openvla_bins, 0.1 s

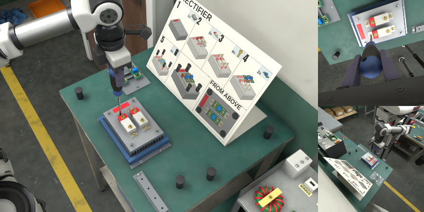R -113 -77 888, -1 60 80, 51 69 -51, 33. Base. Camera 906, 0 -60 -80

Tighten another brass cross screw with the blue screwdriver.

127 128 128 127 101 92 56 128 128 128
